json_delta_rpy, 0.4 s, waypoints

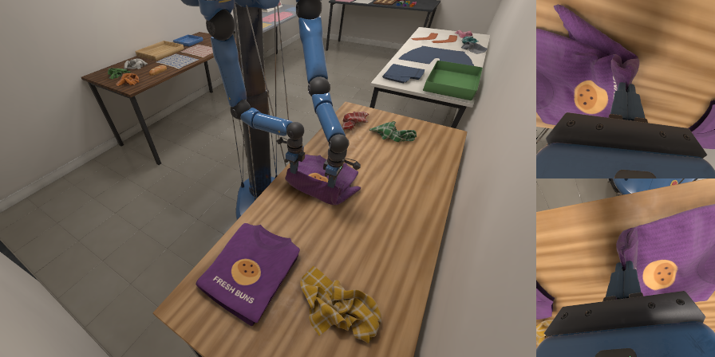R 430 -74 921, 0 0 -100, -49 87 0, 5. L 598 19 921, 0 0 -100, 48 -88 0, 4. Base. Camera 1245 -641 1798, -65 34 -68, 49 87 -4

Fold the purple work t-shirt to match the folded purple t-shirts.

{"right": {"position": {"x": 2.3, "y": -4.2, "z": -8.3}, "rotation": {"roll": -0.1, "pitch": -0.2, "yaw": 0.0}, "grip": 0.00}, "left": {"position": {"x": 1.9, "y": -4.5, "z": -8.6}, "rotation": {"roll": 0.0, "pitch": -0.1, "yaw": 0.0}, "grip": 0.00}, "base": {"forward": 0.0, "left": -0.1, "turn_left": 0.0}}
